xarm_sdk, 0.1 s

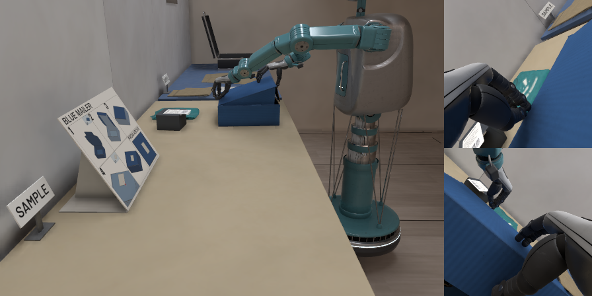R 483 -69 161, 37 0 -93, 93 0 37, 78, tips 15 -1 124, 21 91 126, 4 93 125. L 722 32 114, 26 -17 -95, -79 52 -31, 0, tips 14 -46 121, 24 -50 125, 4 -52 124. Base. Camera 615 1848 503, 5 -94 -34, -100 -5 -2
right.set_servo_cartesian([483.3, -68.7, 160.7, 158.2, 0.1, 89.9])
right.set_gripper_position(689)
right.move_thumb(15.1, -0.8, 124.3)
right.move_index(21.2, 91.0, 125.5)
right.move_middle(4.2, 93.0, 125.4)
left.set_servo_cartesian([722.2, 31.9, 114.2, -161.8, 0.2, -123.2])
left.set_gripper_position(0)
left.move_thumb(13.5, -46.4, 120.7)
left.move_index(23.7, -50.2, 125.2)
left.move_middle(3.5, -51.7, 124.4)
base.move(0.0, 0.0, 0.0)

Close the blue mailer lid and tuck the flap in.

right.set_servo_cartesian([484.1, -68.7, 160.0, 158.3, 0.1, 89.9])
right.set_gripper_position(675)
right.move_thumb(15.9, 0.2, 124.5)
right.move_index(21.1, 89.3, 125.7)
right.move_middle(4.2, 93.2, 125.5)
left.set_servo_cartesian([721.4, 31.2, 110.2, -162.0, 0.1, -123.2])
left.move_thumb(16.5, -65.4, 110.7)
left.move_index(20.7, -34.7, 116.6)
left.move_middle(4.7, -43.3, 119.7)
base.move(0.1, 0.0, 0.0)
